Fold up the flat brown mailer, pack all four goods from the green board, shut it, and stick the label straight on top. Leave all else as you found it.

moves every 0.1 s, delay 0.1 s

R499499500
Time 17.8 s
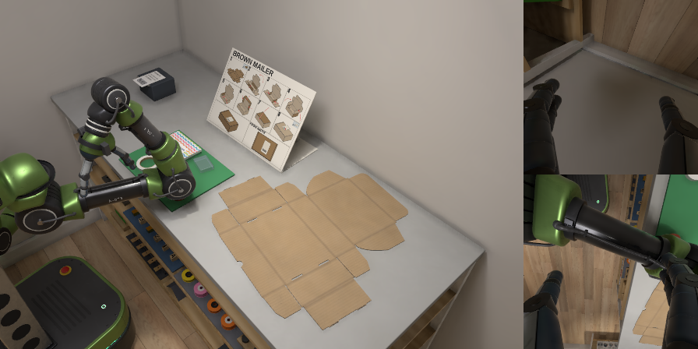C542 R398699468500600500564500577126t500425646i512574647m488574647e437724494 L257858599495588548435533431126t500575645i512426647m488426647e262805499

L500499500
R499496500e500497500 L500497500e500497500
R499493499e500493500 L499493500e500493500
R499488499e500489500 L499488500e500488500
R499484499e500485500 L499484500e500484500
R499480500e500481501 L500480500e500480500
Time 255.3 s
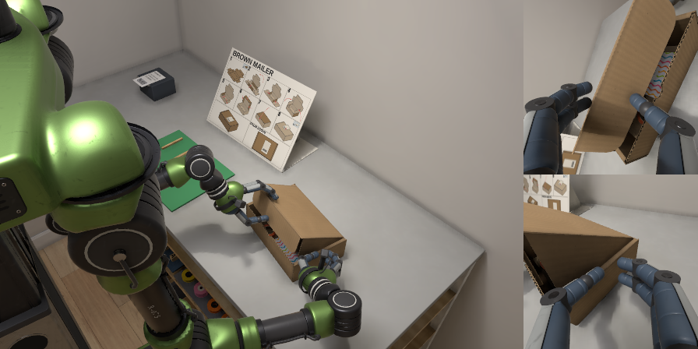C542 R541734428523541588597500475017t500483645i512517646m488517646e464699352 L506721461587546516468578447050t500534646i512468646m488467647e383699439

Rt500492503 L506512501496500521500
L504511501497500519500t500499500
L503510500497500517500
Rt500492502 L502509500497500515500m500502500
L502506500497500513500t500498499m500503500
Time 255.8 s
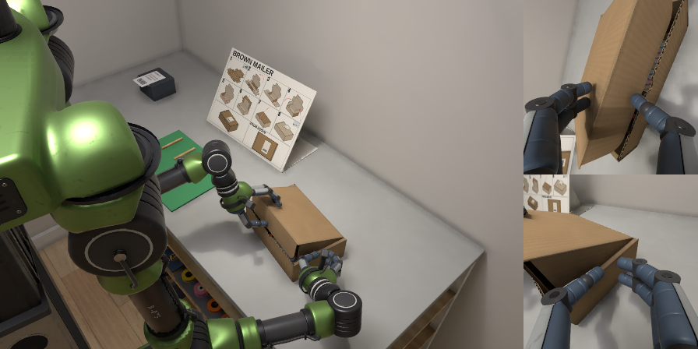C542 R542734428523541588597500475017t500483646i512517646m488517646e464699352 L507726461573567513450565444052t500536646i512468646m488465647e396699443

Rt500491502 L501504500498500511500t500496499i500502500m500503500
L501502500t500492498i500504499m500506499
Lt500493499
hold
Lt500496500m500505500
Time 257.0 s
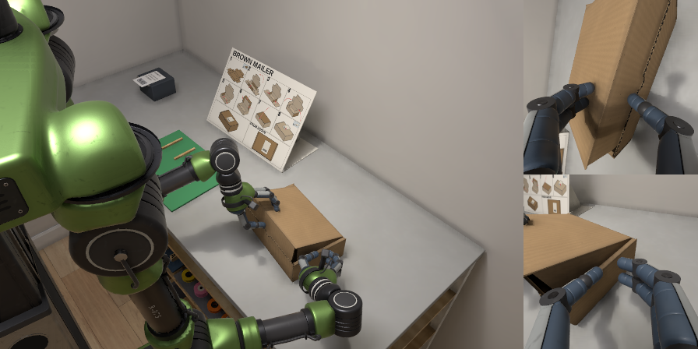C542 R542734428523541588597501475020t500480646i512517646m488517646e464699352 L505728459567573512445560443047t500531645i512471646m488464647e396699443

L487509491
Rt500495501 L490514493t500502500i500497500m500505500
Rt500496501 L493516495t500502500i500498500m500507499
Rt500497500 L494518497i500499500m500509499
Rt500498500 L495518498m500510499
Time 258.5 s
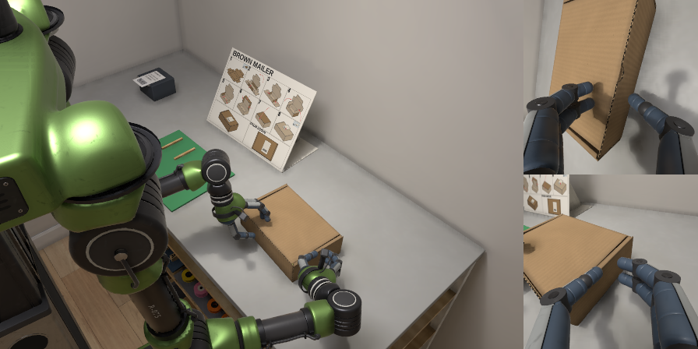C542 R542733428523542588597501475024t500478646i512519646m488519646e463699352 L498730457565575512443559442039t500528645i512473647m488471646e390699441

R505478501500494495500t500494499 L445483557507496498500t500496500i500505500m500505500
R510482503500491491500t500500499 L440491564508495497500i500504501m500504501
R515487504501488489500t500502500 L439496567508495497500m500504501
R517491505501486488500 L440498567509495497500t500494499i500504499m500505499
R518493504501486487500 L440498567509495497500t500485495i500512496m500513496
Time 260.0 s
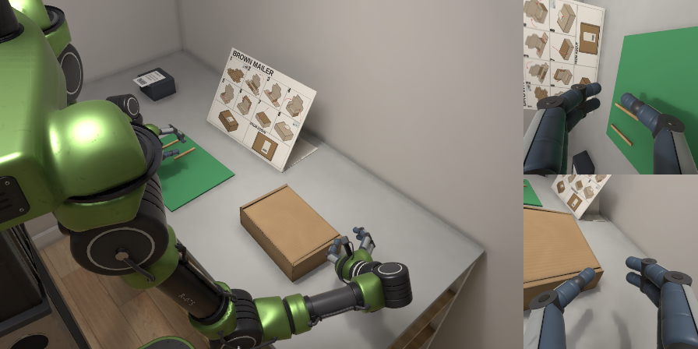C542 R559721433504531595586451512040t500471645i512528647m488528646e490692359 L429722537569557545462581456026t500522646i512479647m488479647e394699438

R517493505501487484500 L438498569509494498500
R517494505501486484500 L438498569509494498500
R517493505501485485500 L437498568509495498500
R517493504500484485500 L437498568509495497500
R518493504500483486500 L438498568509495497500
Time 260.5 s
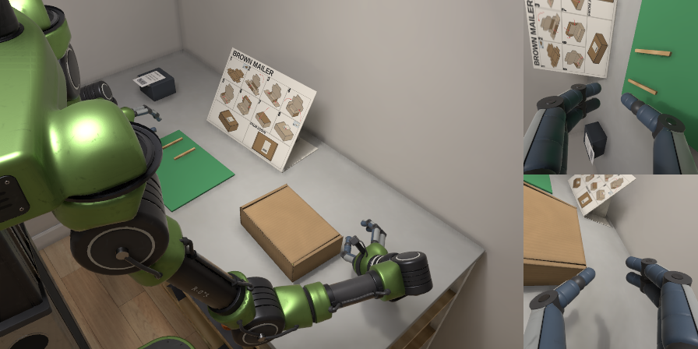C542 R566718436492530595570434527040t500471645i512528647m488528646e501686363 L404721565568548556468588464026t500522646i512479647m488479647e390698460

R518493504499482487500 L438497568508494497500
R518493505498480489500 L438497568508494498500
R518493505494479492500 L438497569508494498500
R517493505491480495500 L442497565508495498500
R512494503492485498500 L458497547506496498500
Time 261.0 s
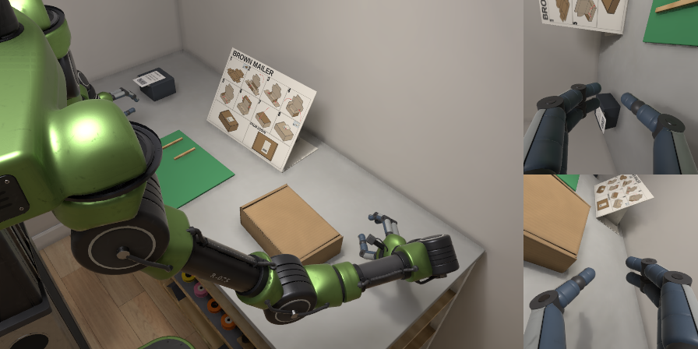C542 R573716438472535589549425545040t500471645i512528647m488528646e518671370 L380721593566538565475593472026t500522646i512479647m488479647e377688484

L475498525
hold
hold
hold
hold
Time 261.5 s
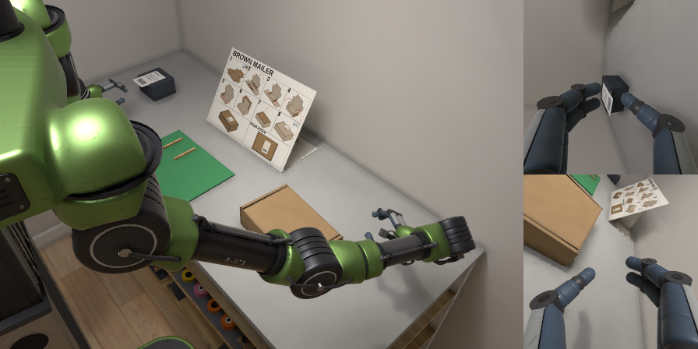C542 R575715438463540584543428554040t500471645i512528647m488528646e523665373 L372720602565534568477594475026t500522646i512479647m488479647e374684489

hold
R499499499
R499498498
hold
hold
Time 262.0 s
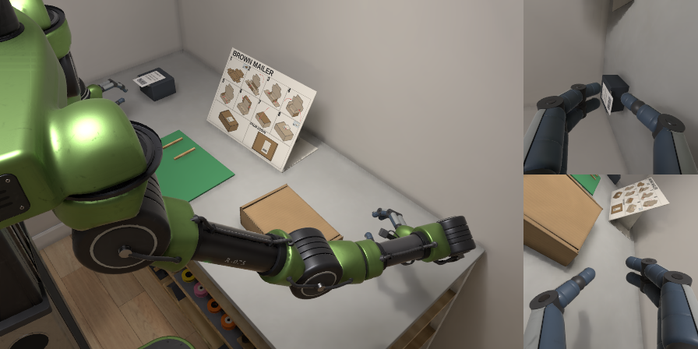C542 R575715438463541584543428554040t500471645i512528647m488528646e522665373 L372720603565534568477594475026t500522646i512479647m488479647e374684489

hold
hold
L500499499 B499503499
B496513496
B492526491
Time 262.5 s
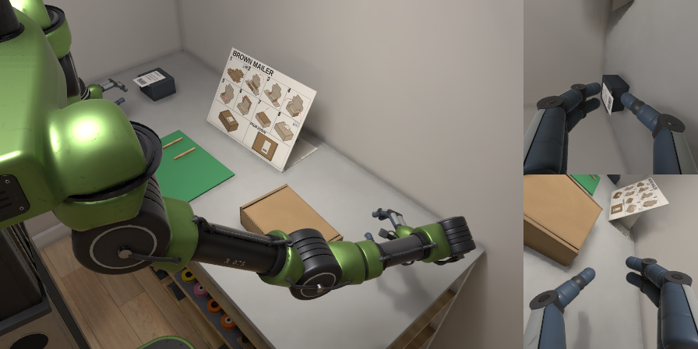C542 R574715438464540584544428554040t500471645i512528647m488528646e521665374 L372720603565534568476594475026t500522646i512479647m488479647e373684491

R496498501 B488539487
B486548485
B484554483
L499501501500500500500 B484555482
B485552483
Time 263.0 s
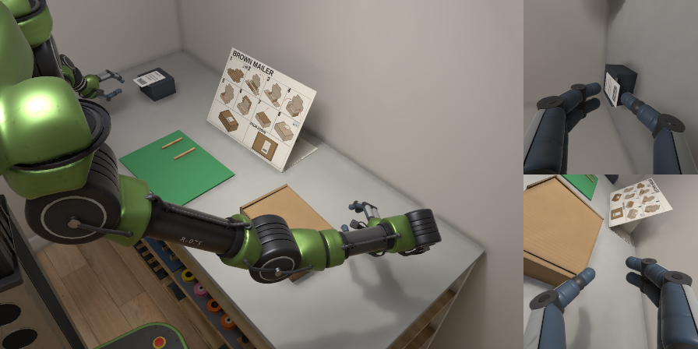C542 R556715447469541586546428551040t500471645i512528647m488528646e500665385 L363720623569534564475594476026t500522646i512479647m488479647e359684510

B487545485
B490535489
B493522493
hold
hold
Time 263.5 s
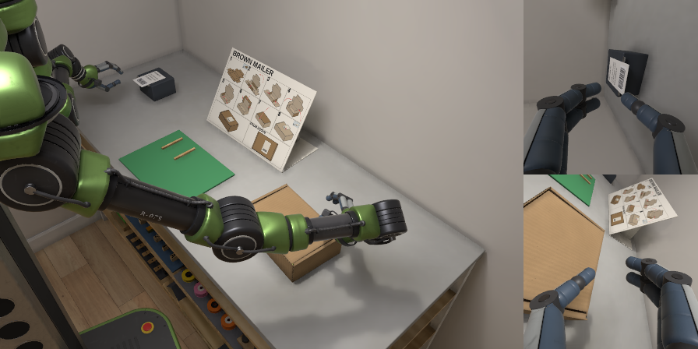C542 R546715453472541587548428550040t500471645i512528647m488528646e488665392 L360721636571534562474594477026t500522646i512479647m488479647e351685522

hold
hold
hold
hold
hold
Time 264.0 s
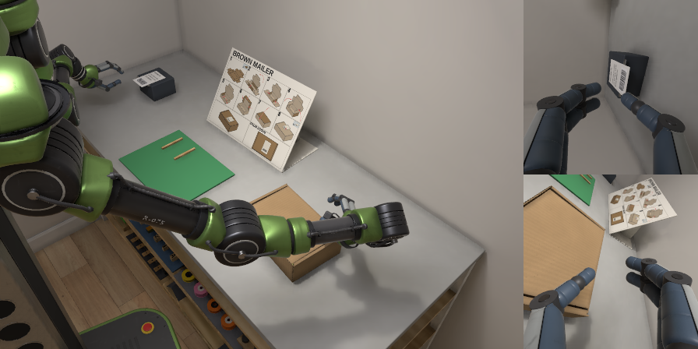C542 R547715452472541587548428550040t500471645i512528647m488528646e488665392 L360720635571534562474594477026t500522646i512479647m488479647e351684522

hold
hold
hold
hold
hold
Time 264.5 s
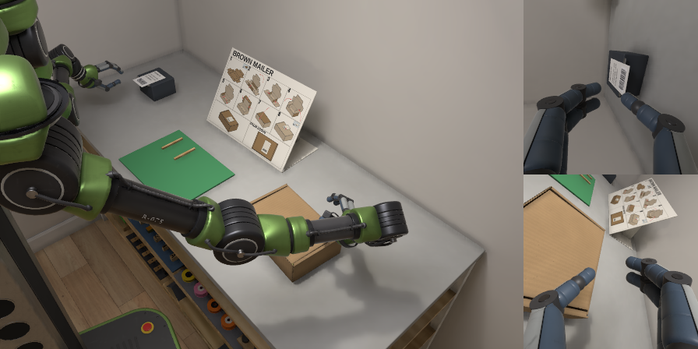C542 R547715452472541587548428549040t500471645i512528647m488528646e488665392 L360720635571534562474594477026t500522646i512479647m488479647e351684522

hold
L502514504
L504529510
L506541514
L507543517
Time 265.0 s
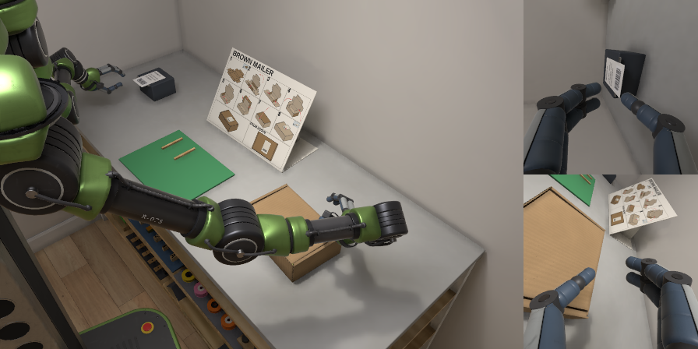C542 R547715452472541587548428549040t500471645i512528647m488528646e488665392 L361727638571534562474594478026t500522646i512479647m488479647e351682525

L512533518
L518519519t500495500i500504500m500504500
L523507520t500494500i500505500m500505500
L525501521m500505500
L522500517t500496498i500503499m500503499
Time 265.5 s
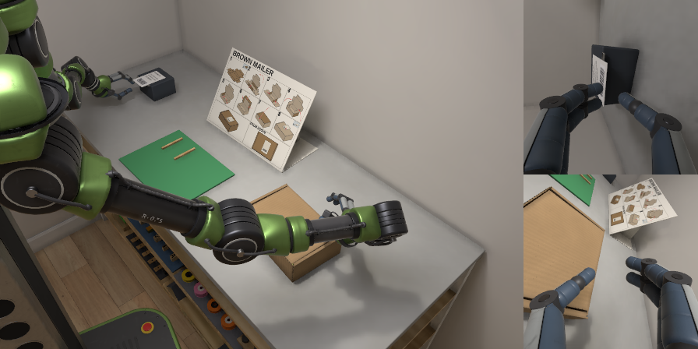C542 R547715452472541587548428550040t500471645i512528647m488528646e488665392 L369736646571534562474594478017t500517646i512483647m488483647e352675536

L515499512t500491497i500507498m500507498
L508499506t500495500i500505500m500505500
L503498503t500498501i500503501
Lt500499502i500502501m500503501
Lt500497500i500504500m500504500
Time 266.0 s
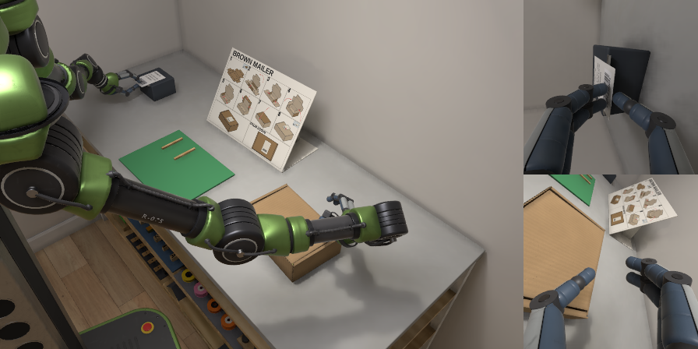C542 R547715452472541587548428550040t500471645i512528647m488528646e488665392 L373737650571534562474594477007t500512645i512488647m488488647e353671540

Lt500495500i500505500m500505500
Lt500495500i500505500m500505500
Lt500496500i500505500m500505500
Lt500496498i500503498m500503498
Lt500488493i500508495m500509495
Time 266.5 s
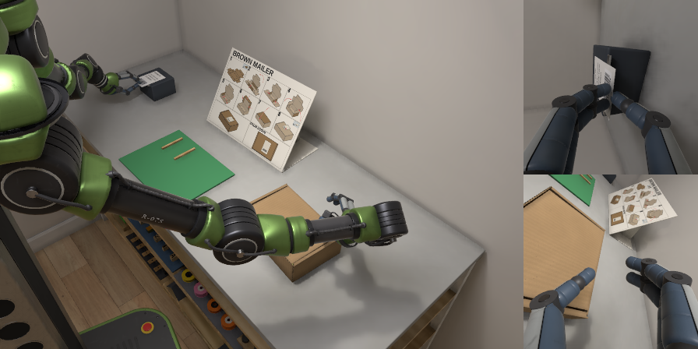C542 R547715452472541587548428549040t500471645i512528647m488528646e488665392 L373737650571534562474594477000t500508646i512493647m488492647e354671540

Lt500481489i500514493m500514493
Lt500481489i500515493m500516492
L499499498
L497497496t500483490
L495493494
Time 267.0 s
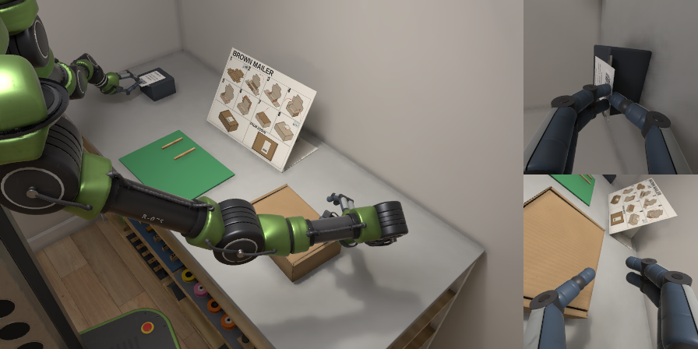C542 R547715452472541587548428549040t500471645i512528647m488528646e488665392 L373736650571534562474594478000t500506644i512493646m488493646e354671540

L491488491
L486481486
L479469481
L476458477t500486492i500516492m500516492
L480448472
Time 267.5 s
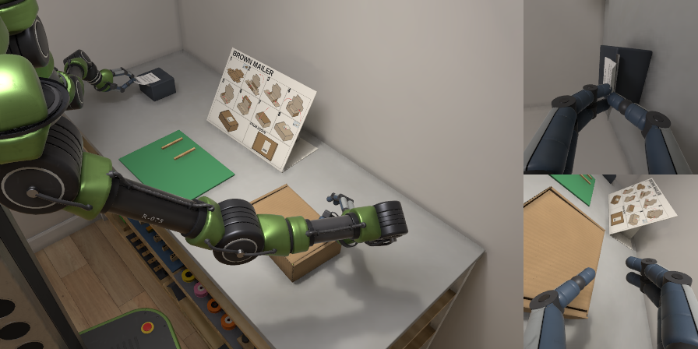C542 R546715452472541587548428549040t500471645i512528647m488528646e488665392 L367728645570535562474594477000t500504643i512493646m488493646e352678532

L488444466
L510455456
L530471445500502499500
L546486438
L554494435501502499500
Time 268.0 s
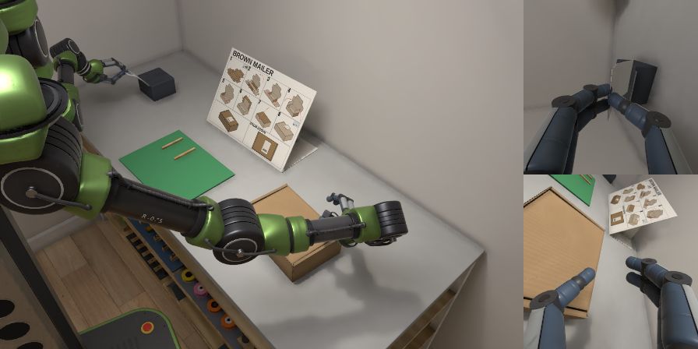C542 R547715452472541587548428549040t500471645i512528647m488528646e488665392 L371712627571535562474594477000t500505643i512493646m488493646e357690514

L557498434501502499500
L557500434
L557500434500502499500
L556500434500502499500
L556500435t500486493m500517492
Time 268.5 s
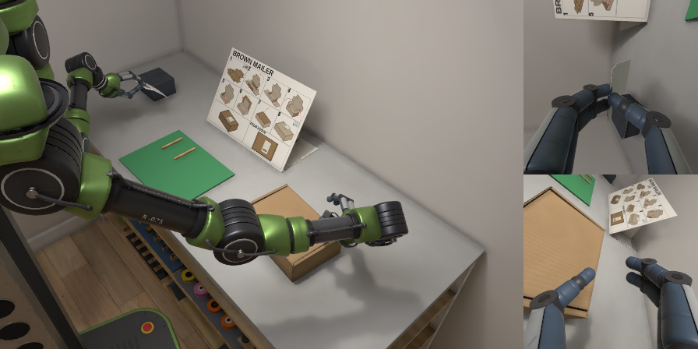C542 R547715452472541587548428549040t500471645i512528647m488528646e488665392 L394712601571535561474594478000t500505643i512493646m488493646e366698488

L555501435500502500500
L555501435
L555501435500502499500
L555500435500502499500
L555500435500502499500
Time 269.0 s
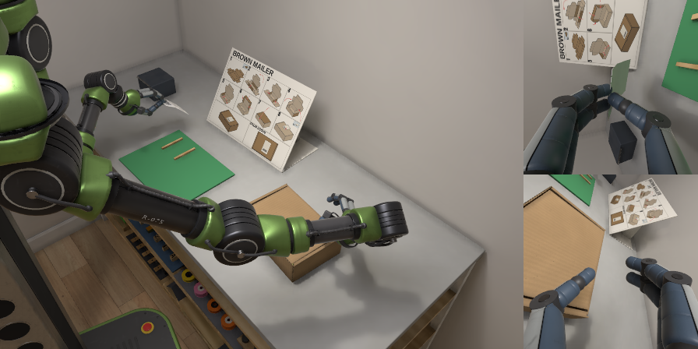C542 R547715452472541587548428549040t500471645i512528647m488528646e488665392 L417713575572535560473594478000t500505643i512493646m488493646e365699463

L555500436499503501500
L555500436498503502500
L555500436496503503500
L555500436496503504500
L555501436500502500500
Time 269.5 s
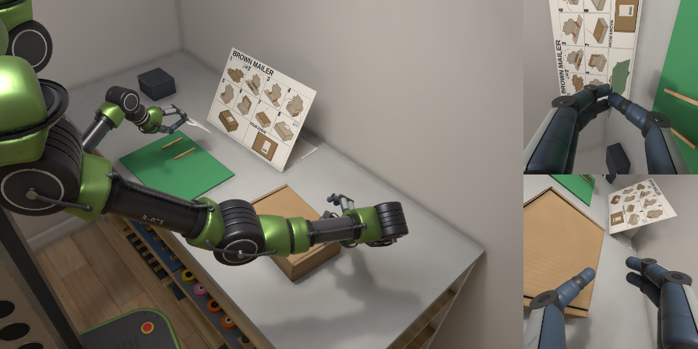C542 R547715452472541587548428549040t500471645i512528647m488528646e488665392 L440713548573539556469592476000t500505643i512493646m488493646e353697456

L555502436504501496500
L555502435
L555502435t500487493i500516491m500517491
L555501435501502498500
L556501436
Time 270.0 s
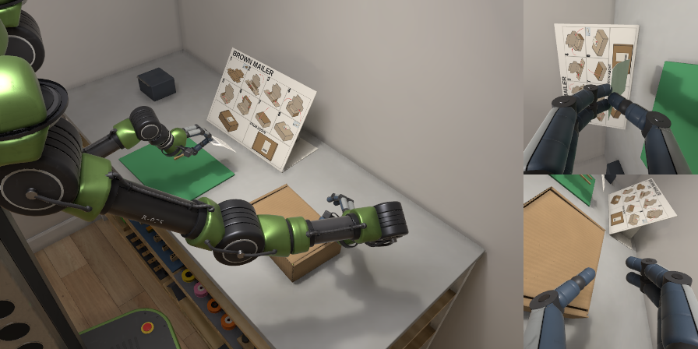C542 R547715452472541587548428549040t500471645i512528647m488528646e488665392 L462714522574534558472594479000t500505643i512494646m488494646e346697466

L556501435
L556501435500502500500
L556501435
L556501435499502500500
L556500435499502500500
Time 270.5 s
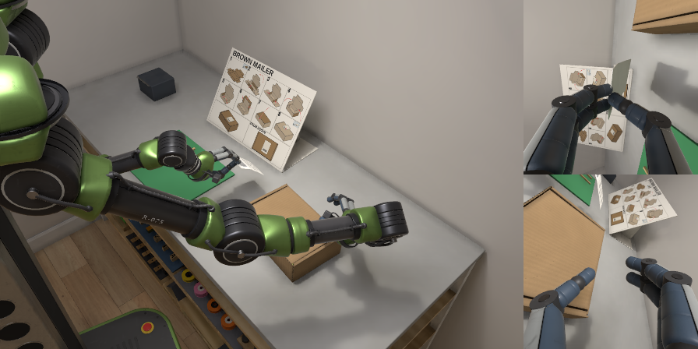C542 R547715452472541587548428549040t500471645i512528647m488528646e488665392 L486715496575534557472594480000t500505643i512494646m488494646e364699474

L556500435
L555500436500502500500
L555500436
L555500436500502500500
L552500439499502500500t500487494i500516492
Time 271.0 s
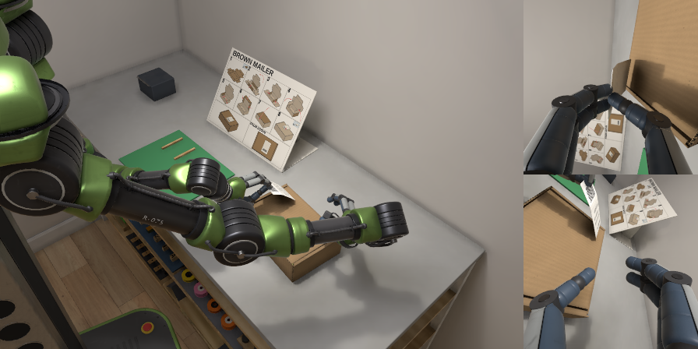C542 R547715452472541587548428549040t500471645i512528647m488528646e488665392 L509715470576534556472594481000t500505643i512494646m488494646e390696467

L537499456
L519499476
hold
hold
hold
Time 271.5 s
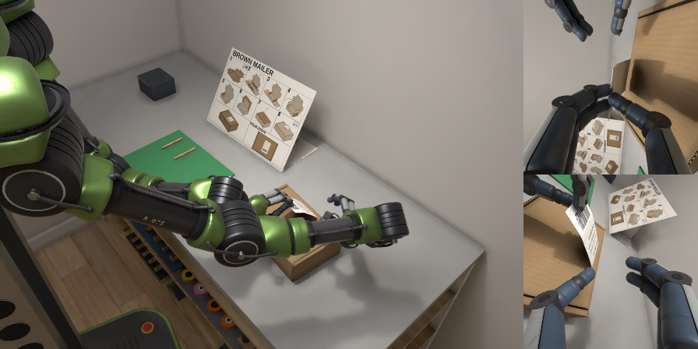C542 R547715452472541587548428549040t500471645i512528647m488528646e488666392 L518715458577534554472594480000t500505643i512494646m488494646e400693461

L499499500
R496502502 L498503499
R491508507499501499500 L497510498499500502500
R485511512500501498500 L494516497496500505500
R481510514501501497500 L491519496493500509500
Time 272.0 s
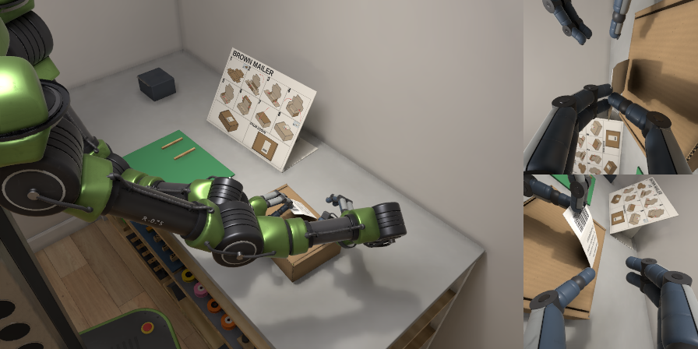C542 R545717453473541587548428549040t500471645i512528647m488528646e486668393 L518718458576536554470593479000t500505643i512494646m488494646e400693461

R478508514502501497500 L490520495490500513500
R477507512502502498500 L490519495489500516500
R476508510 L491518495488500517500
R475510509501502499500 L492517495487500518500
R476512508500501499500 L494513496488500516500t500494497i500508496m500509495
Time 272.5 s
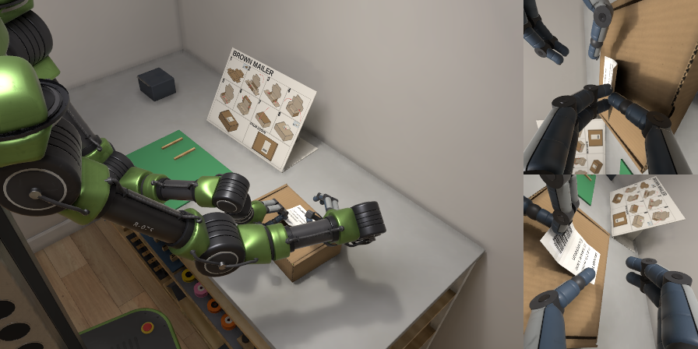C542 R537721458475540588547425547040t500471645i512528647m488528646e476677393 L514726455566559547452581466000t500505643i512494646m488494646e404691462

R477513507498500500500 L496509498490500513500t500499500i500501500m500501500
R481514506497499502500 L497504499493501509500t500502500i500498500m500499500
R485515505496499503500 L498501500496500506500t500503500i500497500m500497500
R490514504496499503500 L499500501498500504500t500501500i500499500m500499500
R495513502 L500499501t500502500i500498500m500498500
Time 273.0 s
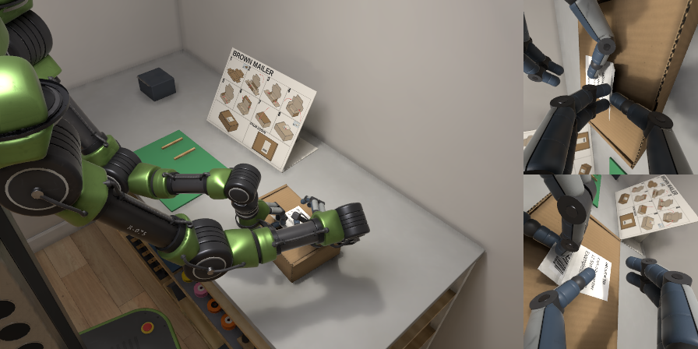C542 R530727460474543587548428550040t500471645i512528647m488528646e471681393 L513729455557571541442570459000t500508644i512491646m488491646e409689462

R497509501 L501499501t500509501i500492500m500491500
L500498501t500514501i500490500m500489500
L501498502t500513501m500492500
Lt500515501i500492501m500492501
L501498502t500514500i500492500m500493500
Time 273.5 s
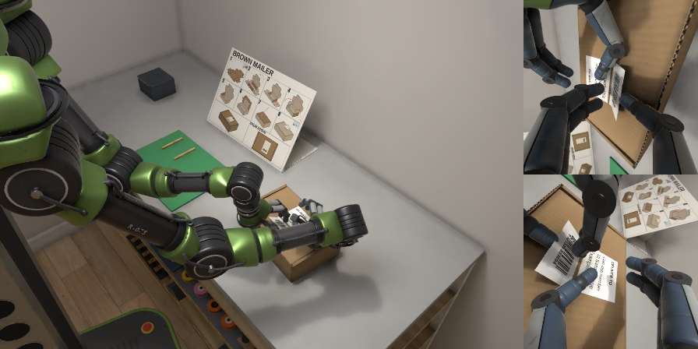C542 R529729460473544586549429551037t500474645i512528647m488528646e472680394 L514729455557572540441570459025t500523645i512482646m488481646e410688462

Rt500496501 L501498502t500512500i500493500m500494500
R499501501t500495501 L501497502t500510500i500493500m500493500
hold
Rt500494501 L500498501t500509500i500494500m500494500
Rt500494502 L500498501
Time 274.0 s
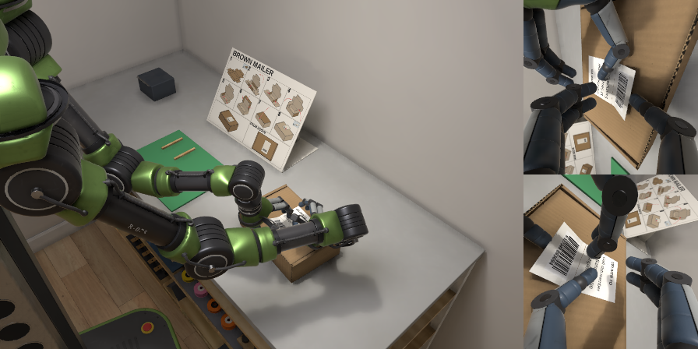C542 R529729460473544586549430551037t500474645i512528647m488528646e472680394 L515728456557572540441570459044t500534645i512472646m488472647e410688462

Rt500493502 L499498500
L497498499t500505501
L495498498t500503501
Rt500493501 L494498497t500502501
Rt500492501 L494499497t500501501
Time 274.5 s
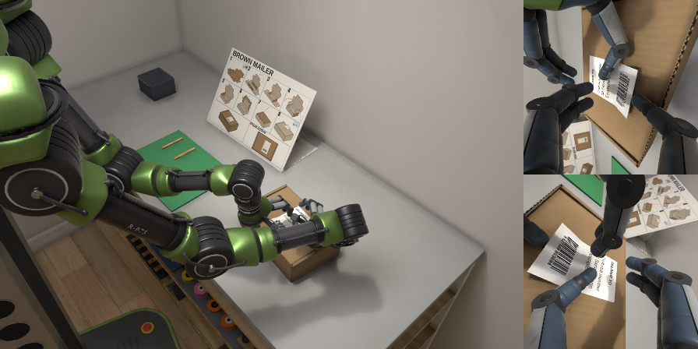C542 R529729460473544586549429551038t500473645i512528647m488528646e472680394 L514727455557572540441570459051t500537645i512469646m488470647e410688462

L493499496t500499501
L492500496
Rt500492501 L491500495t500497500
Rt500491501 L491499495t500496499
L491497495t500496499
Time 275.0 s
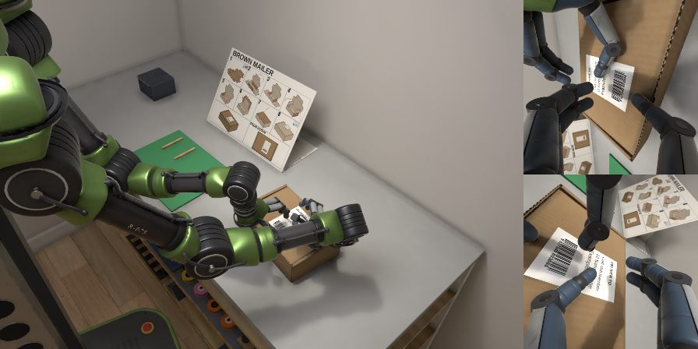C542 R529729461473544586549429551039t500472645i512528647m488528646e472680394 L511728453557572540441570459048t500535646i512469646m488470647e408689462

L493496496
L495497497
hold
Rt500491502
hold
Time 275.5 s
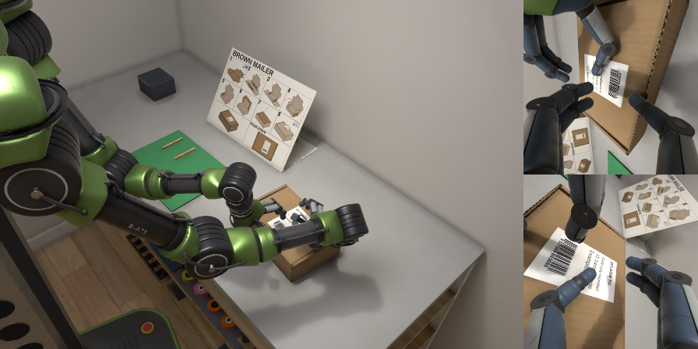C542 R529729461473544586549429551039t500472646i512528647m488528646e472680394 L509727452557572540441570459046t500532645i512469646m488470647e406690461

hold
Rt500490501
hold
L498499501
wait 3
R498498498501500499500 L501491503502500497500
R499493497502501499500 L504485507504500494500
R505491501501500499500 L511486516
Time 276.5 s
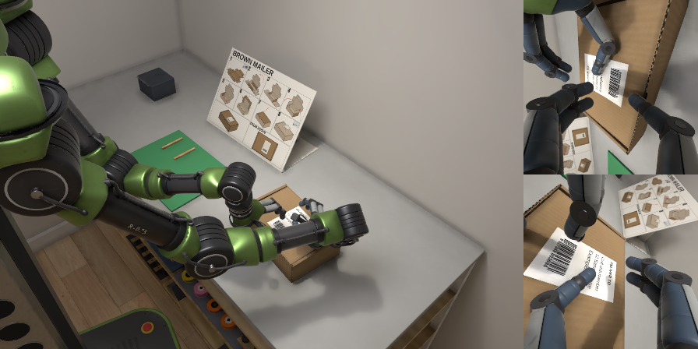C542 R530729461474544586549429551041t500470646i512528647m488528646e471680394 L509725453558571541442571460046t500532645i512469646m488470647e406690462

R510492507500500500500 L516493524
R511497510499500500500t500497500 L521503528500500499500
R508503509t500505499 L522511528498500502500
R503508505t500508499 L517516520497500504500
R500510502t500508499 L510517512497500504500
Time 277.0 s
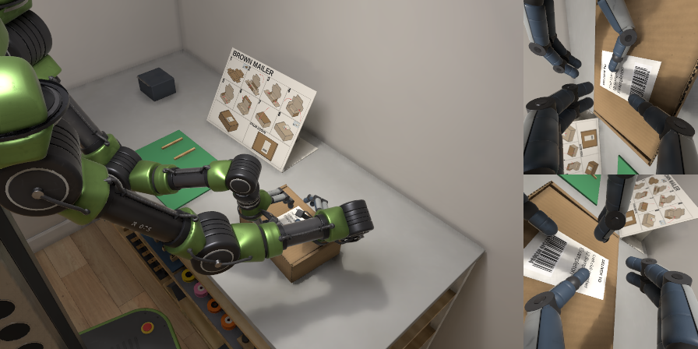C542 R533728463474544586549429551046t500465646i512528647m488528646e476676396 L517725462559569542444573461046t500532645i512469646m488470647e411688464

R499508500t500505500 L503513505497500503500
R499504500 L500506502
R500497501 L499498500
R502491504t500497501 L498492498t500502501
R508491509t500496501 L492491492t500503501
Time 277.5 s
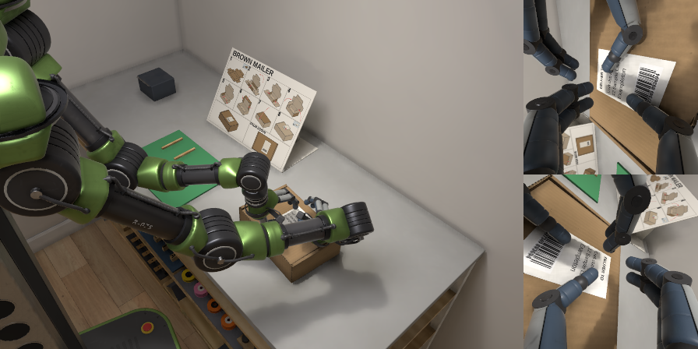C542 R533729463474544586549429551037t500474645i512528647m488528646e476676396 L519728463557572540441569458044t500530645i512469646m488470647e413687465

R512494514t500498500 L486494486
R510502513 L485503487t500501500
R505507509 L490509491t500499500
R501508504 L495509496t500499500
L498506499
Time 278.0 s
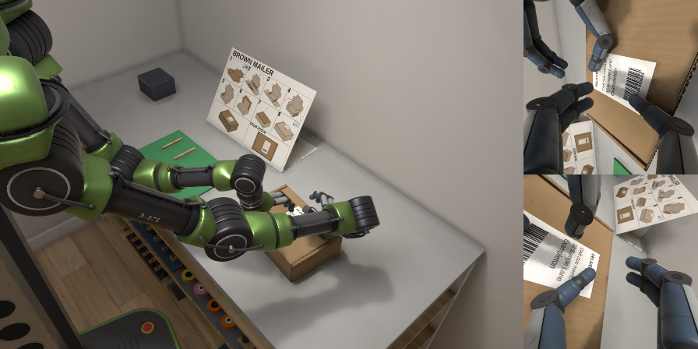C542 R537729467474543586549429551038t500472645i512528647m488528646e482669399 L515728459557572540441570458044t500530645i512469646m488470647e410689463

L499504500
Rt500496501 Lt500504501
Rt500495501 Lt500505501
Rt500494501 Lt500506501
Rt500493502 Lt500507501
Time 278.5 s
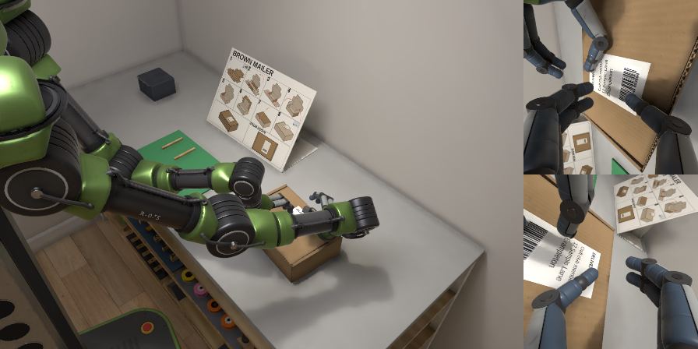C542 R537729467474544586549429551036t500475644i512528647m488528646e483668399 L515729459557572540441570459041t500528645i512469646m488470647e410689463

Rt500492502 Lt500508501
R500495500 L499495501t500508501
R500481498500501500500t500491502 L498482501t500509501
R501471487502507501500t500483501i500508500m500508500 L489470505498499497500t500517500i500493500m500492500
R503466466506518503500t500483499i500513500m500513500 L475463511495497491500t500514500i500490500m500489500
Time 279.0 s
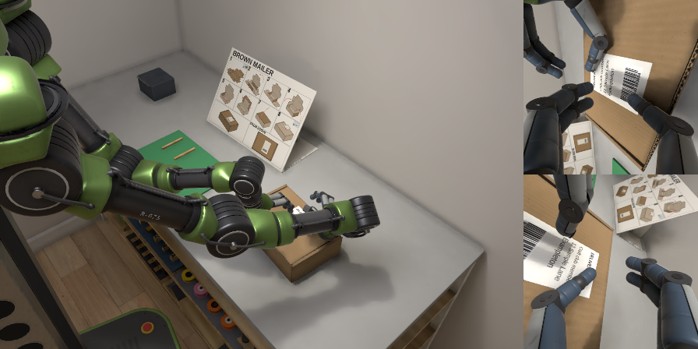C542 R538727467474544586550430551043t500468646i512528647m488528646e481671398 L515727459557572540441569458049t500535646i512469646m488470647e410689464

R504469446509529506500t500491499 L457464518492495486500t500506500
R504474433510537508500t500498499 L445467523489493482500t500499500
R506477428509541511500t500502500 L440471526488492479500m500498500
R507479427507542514500 L438473529487492478500
R509480427506541517500 L438474530487492478500
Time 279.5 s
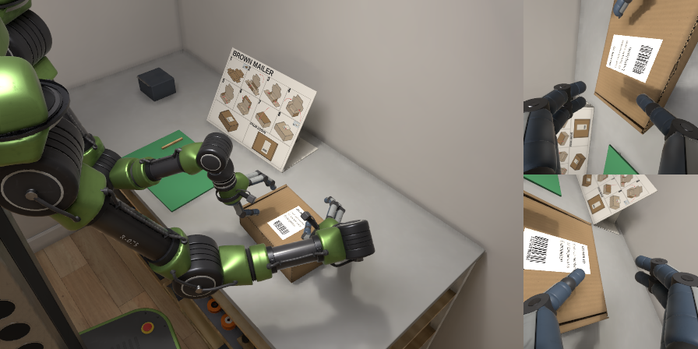C542 R542715445510534593571432517066t500457645i512540646m488540646e461689381 L497713467568564536460574445066t500543646i512460646m488459647e384698471

R510480427506540520500 L438473529487492478500
R508483440505532517500 L448477524489493481500
R504489461504520511500 L466485515
L484492507497497494500
hold
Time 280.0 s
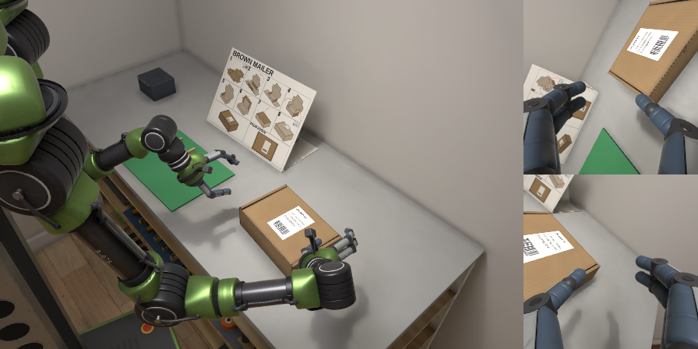C542 R545709421544534583583449478066t500458646i512541646m488540646e451693374 L477704476580551533483571432066t500542645i512460646m488459647e357699474

L499500501
hold
hold
hold
R497498500 L497500500
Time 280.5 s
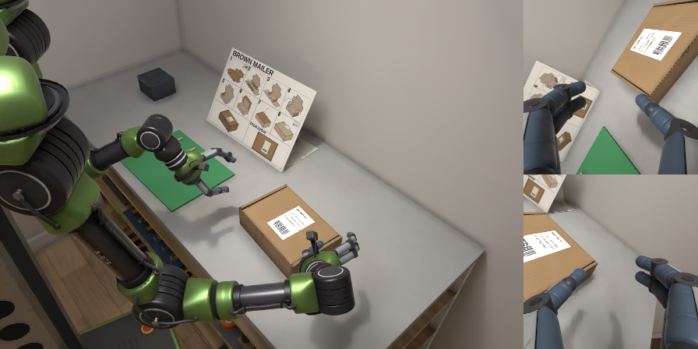C542 R546709420544534583583450476066t500458646i512541646m488540646e450693374 L477704477580550534485571431066t500542645i512460646m488459647e357699474

R497498501
L498500500
hold
hold
hold
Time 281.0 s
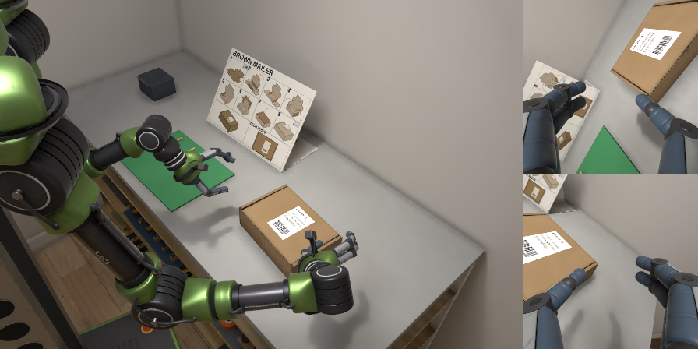C542 R546709420544534583583450476066t500458646i512541646m488540646e450694374 L477704476580550534485571431066t500542645i512460646m488459647e356699474

R499499500
hold
hold
hold
hold
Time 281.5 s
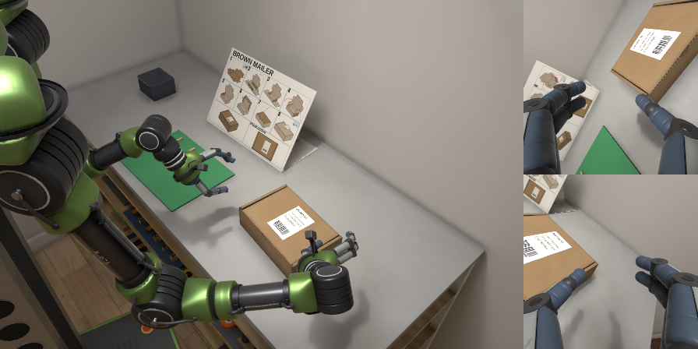C542 R546709420544534583583450476066t500458646i512541646m488540646e450694374 L477704476580550534485571431066t500542645i512460646m488459647e356699474

hold
